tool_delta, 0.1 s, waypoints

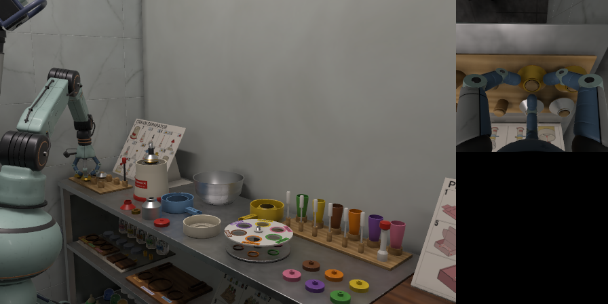R -648 535 1975, 0 100 0, -23 0 97, 40, tips 0 -28 132, 24 14 133, -24 14 132. Base. Camera 567, 0 20 98, 100 -1 0

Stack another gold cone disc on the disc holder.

R500500499500500500492t500507500i495497500m505497500 B500500500
